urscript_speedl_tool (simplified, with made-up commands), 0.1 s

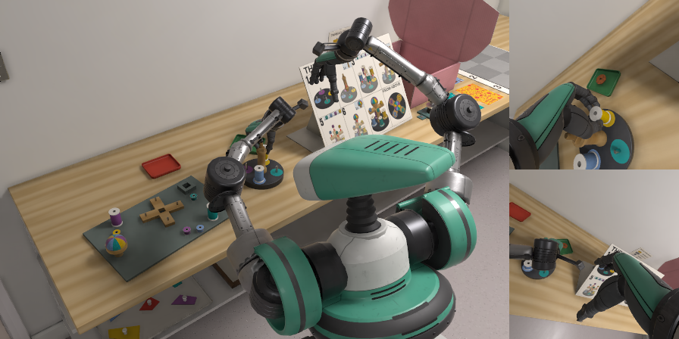R 193 637 1211, 0 100 0, -42 0 91, 96, tips 15 -12 123, 21 106 124, 4 106 125, -13 107 122, -28 104 102. L 22 883 1275, 1 100 1, 63 0 -78, 22, tips 15 -28 124, 24 -65 125, 6 -64 125, -10 -43 56, -22 -42 51. Base. Camera 960, 0 61 80, 100 1 0

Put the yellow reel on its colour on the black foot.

right: speedl(in_tool([0.000, 0.000, 0.000, 0.00, 0.00, 0.00]), a=5)
right: rq_move(0)
right: set_thumb([0.000, 0.000, 0.000])
right: set_index([0.000, 0.000, 0.000])
right: set_middle([0.000, 0.000, 0.000])
right: set_ring([0.000, 0.000, 0.000])
right: set_little([0.000, 0.000, 0.000])
left: speedl(in_tool([0.001, -0.001, 0.026, 0.00, 0.00, 0.00]), a=5)
left: rq_move(238)
left: set_thumb([0.000, 0.000, 0.000])
left: set_index([0.000, 0.000, 0.000])
left: set_middle([0.000, 0.000, 0.000])
left: set_ring([0.000, 0.000, 0.000])
left: set_little([0.000, 0.000, 0.000])
set_base([0.000, 0.000, 0.00])
